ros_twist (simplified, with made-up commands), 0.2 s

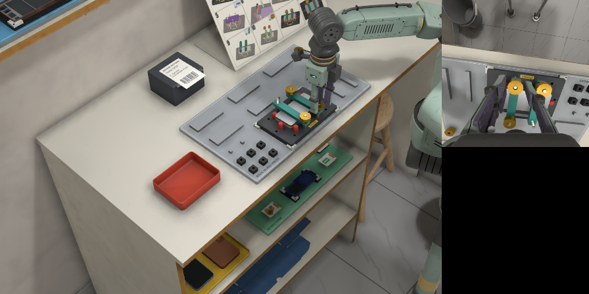R 574 -35 930, 0 0 -100, -12 99 0, 35. Base. Camera -127 984 2080, 50 -46 -73, -72 -69 -5

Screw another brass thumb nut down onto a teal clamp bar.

twist: {linear: {x: -0.002, y: -0.001, z: 0.001}, angular: {x: -0.01, y: 0.00, z: -0.85}}
gripper: {position: 0.022}
cmd_vel: {linear: {x: 0.000, y: 0.000}, angular: {z: 0.00}}
